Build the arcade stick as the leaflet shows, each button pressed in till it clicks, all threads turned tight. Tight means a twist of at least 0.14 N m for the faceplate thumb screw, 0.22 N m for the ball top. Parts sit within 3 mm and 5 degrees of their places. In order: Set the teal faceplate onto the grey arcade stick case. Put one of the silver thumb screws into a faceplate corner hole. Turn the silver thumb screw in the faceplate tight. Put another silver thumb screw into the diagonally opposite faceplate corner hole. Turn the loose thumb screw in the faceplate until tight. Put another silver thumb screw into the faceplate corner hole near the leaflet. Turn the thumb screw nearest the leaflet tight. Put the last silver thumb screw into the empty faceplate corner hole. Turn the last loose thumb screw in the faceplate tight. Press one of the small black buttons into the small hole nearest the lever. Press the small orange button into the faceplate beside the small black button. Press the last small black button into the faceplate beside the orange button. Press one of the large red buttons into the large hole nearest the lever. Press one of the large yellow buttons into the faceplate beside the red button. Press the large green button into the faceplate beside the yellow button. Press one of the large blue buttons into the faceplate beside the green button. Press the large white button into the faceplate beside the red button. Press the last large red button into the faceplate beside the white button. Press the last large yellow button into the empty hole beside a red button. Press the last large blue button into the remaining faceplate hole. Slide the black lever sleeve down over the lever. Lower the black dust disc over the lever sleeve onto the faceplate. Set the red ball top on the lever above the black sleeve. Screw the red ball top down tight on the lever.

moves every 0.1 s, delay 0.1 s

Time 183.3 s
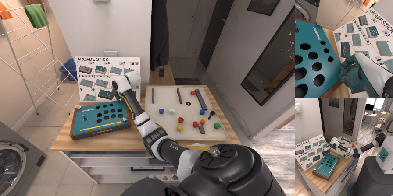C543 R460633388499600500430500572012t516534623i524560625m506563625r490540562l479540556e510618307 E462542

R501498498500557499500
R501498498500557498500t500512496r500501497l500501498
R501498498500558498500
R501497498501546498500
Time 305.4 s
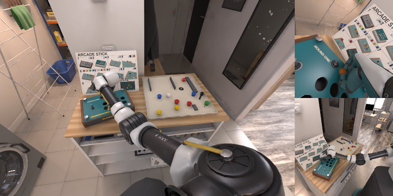C543 R435638403500600501439499579006t518532606i518561607m506545563r490543556l478542551e489599315 E462542

Rt500497501
hold
R500507498t500497502i499504502
R500494498499501499500i499505503
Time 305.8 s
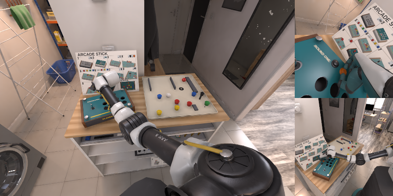C543 R435638403500600501439499579008t519530604i519561605m506545563r490543556l478542551e489599315 E462542

R504481499499503500500t500496503
R518475501500508500500i499505503
R536477503500513500500t499500500i500501500m500499504r500498503l501498502
R550486503500514500500m500498507r500497504l500499503
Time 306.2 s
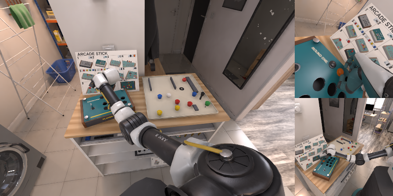C544 R438633402500600500442500582013t518527607i518566608m506545563r490543556l478542551e490599314 E462542

R556490504500513500500m500498507r500498506l501498505
R557494505500512500500m500499507
R556495506500511500500
R556496506500509499500m500500503r500500502l500500502
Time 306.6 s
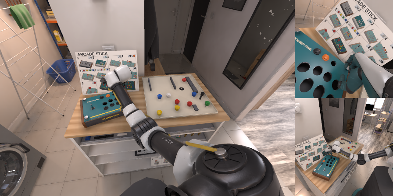C543 R459629404500600500458500591011t518528606i518566608m506543571r490540562l478540556e501608314 E462542

R557496505500509499500r500500502
R556496505500509500500m500501501r500500502l500500502
R557497505500509500500r500500502
R557497506500508500500r500500502
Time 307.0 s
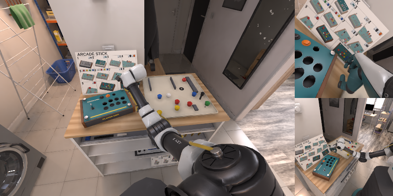C543 R481629407500600501470500595011t518528606i518566608m506543573r490540564l478540558e517612316 E462542

R556498505499508500500l501500501
R556498505499508500500
R557498505500508499500
R557498506500507499500
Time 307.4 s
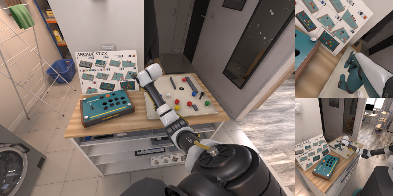C543 R503629409500600500481500598012t518528606i518566608m506544574r490540566l479540559e537612318 E462542

R557498505500507500500
R556498505500508500500l500499500
R556498505501508500500
R556499506500508500500
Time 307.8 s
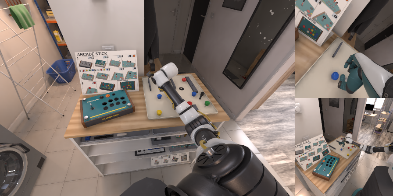C544 R525629412501600500491500600012t518528606i518566608m506544574r490540566l479539559e558607318 E462542

R557499506500508500500
R557500505500508500500
R557500505501508500500
R557500505501508500500
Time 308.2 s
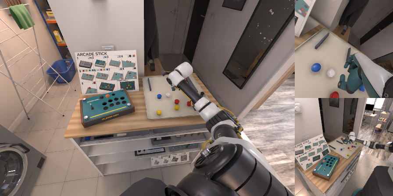C544 R547629415500600500502500600012t518528606i518566608m506544574r490540566l479539559e576596316 E462542

R556500505500508500500
R556501505500509500500
R556502505500509500500
R556503505500509499500
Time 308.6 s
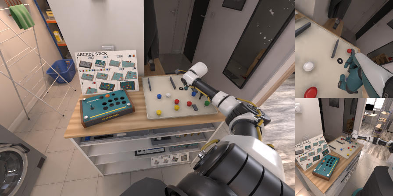C543 R570630417500600500513500599012t518528606i518566608m506544574r490540566l479539559e587583314 E462542

R556503505500509499500
R554505505501510500500
R551507504501511500500
R539511502500511499500
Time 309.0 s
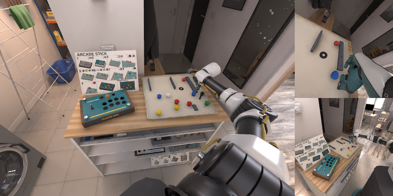C543 R592632420500600500526500597012t518528606i518566608m506544574r490540566l479539559e588580314 E462542

R526513501500510499500
R511509499500506499500
R503503498
hold
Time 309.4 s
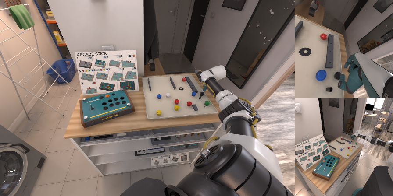C544 R604637421500600500538500593012t518528606i518566608m506544574r490540566l479539559e582585318 E462542

hold
hold
hold
R498498497
R497497496
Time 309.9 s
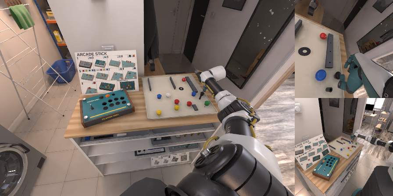C544 R604637422501600500538500593012t518528606i518566608m506544574r490540566l479539559e581585318 E462542

hold
hold
hold
R501510495
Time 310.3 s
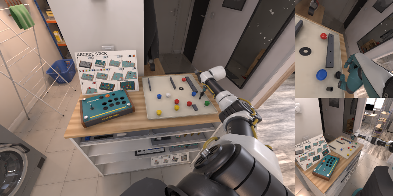C543 R604637421501600500538500593012t518528606i518566608m506544574r490540566l479539559e582585317 E462542

R502521494
R502524494
R500516497
R499507497
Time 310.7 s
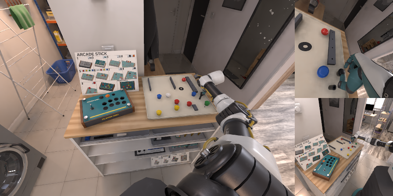C544 R605645420500600500538500593012t518528606i518566608m506544574r490540566l479539559e580588317 E462542

hold
hold
Rt500505500i500495500
hold
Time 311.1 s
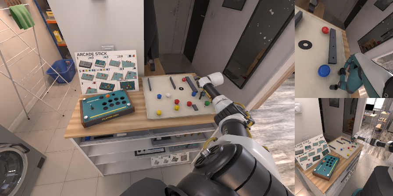C544 R605646420501600500538500593012t518528606i518566608m506544574r490540566l479539559e579589317 E462542

Ri500495500
R499498498i501495500
Rt500497500i500499500
Rt500500499i500498498m500500499r500500499
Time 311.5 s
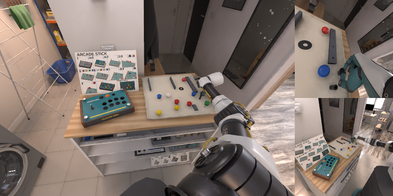C543 R605646420501600500538500593005t517532607i518561608m506544574r490540566l479539559e579589318 E462542

Rt500502498i500497498m500500497r500500497l500501498
Rt501504498i501496498l501500497
Rt500503499m500500497r500500497
Rt500503498i501495498m500500497r500500497l501501498
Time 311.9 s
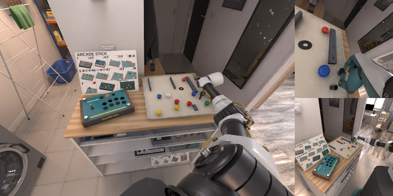C543 R605646420501600500538500593005t518532606i518560607m507544571r490540563l479539557e579589318 E462542

Rt500504498i501494498m500500497l500500498
Rm500500497r500500497l500500498
R499489497m500500497r500500497l500500498
R499473497
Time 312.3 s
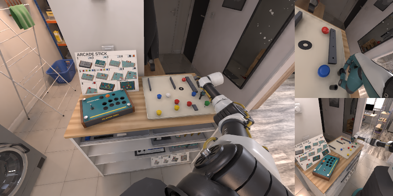C543 R605646420501600500538500593005t518532606i518560608m507544568r490540560l479539555e579589318 E462542

R489461499501496500500m500500497r500501497l500501498
R471461500500492501500
R454469500500489501500
R446477500500490500500i501494497m500501498r500501499l500501499
